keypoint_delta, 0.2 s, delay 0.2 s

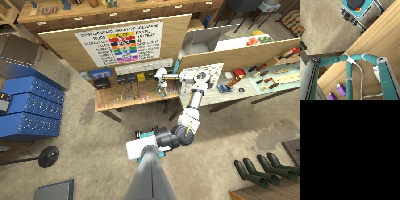R 155 1030 467, 18 91 -39, -39 42 82, 12, tips 0 -12 198, 11 5 198, -12 5 198. Base. Camera 1047, 0 93 37, 100 0 0

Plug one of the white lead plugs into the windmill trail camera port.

R499501499506495490498504506t500495502i503503501m498504501 B500500500
